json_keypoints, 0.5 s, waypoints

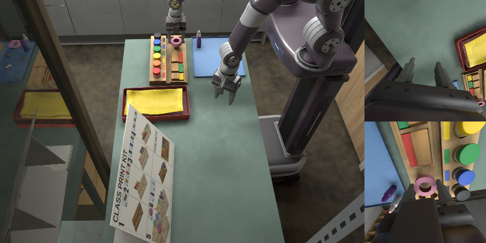R 523 -257 67, 0 1 -100, 100 -7 0, 55. L 379 222 170, -1 0 -100, 78 -63 -1, 50. Base. Camera 620 1000 1120, -6 -58 -81, -99 10 0
{"right": {"points": [522.8, -258.4, 186.6, 485.7, -254.7, 66.5, 560.8, -260.2, 66.8]}, "left": {"points": [379.8, 221.4, 290.4, 406.1, 199.3, 170.2, 351.4, 243.9, 170.7]}, "base": [0.0, 0.0, 0.000]}

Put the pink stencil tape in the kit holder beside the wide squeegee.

{"right": {"points": [521.1, -257.8, 181.0, 486.5, -255.1, 60.7, 557.4, -259.6, 61.2]}, "left": {"points": [380.2, 221.5, 290.3, 406.2, 199.2, 170.0, 352.0, 244.2, 170.5]}, "base": [0.5, 0.2, 0.000]}
